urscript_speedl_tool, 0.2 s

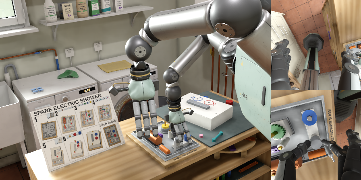R 155 820 1330, 6 99 -13, 38 -14 -91, 25, tips 0 -21 144, 23 80 144, 0 21 146, -23 80 144. L -5 464 862, 0 100 0, -15 0 99, 126, tips 0 76 145, 23 -74 147, 0 -74 147, -23 -74 147. Base. Camera 903, -2 38 92, 100 6 0

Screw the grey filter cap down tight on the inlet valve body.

speedl(in_tool([0.000, 0.000, 0.001, 0.01, -0.22, 1.61]), a=5) # right
rq_move(204) # right
set_thumb([0.000, -0.035, 0.010]) # right
set_index([0.000, 0.014, -0.007]) # right
set_middle([0.000, 0.055, 0.015]) # right
set_ring([0.000, 0.014, -0.007]) # right
speedl(in_tool([0.000, 0.000, 0.000, 0.00, 0.00, 0.00]), a=5) # left
rq_move(0) # left
set_thumb([0.000, 0.000, 0.000]) # left
set_index([0.000, 0.000, 0.000]) # left
set_middle([0.000, 0.000, 0.000]) # left
set_ring([0.000, 0.000, 0.000]) # left
set_base([0.000, 0.000, 0.00])
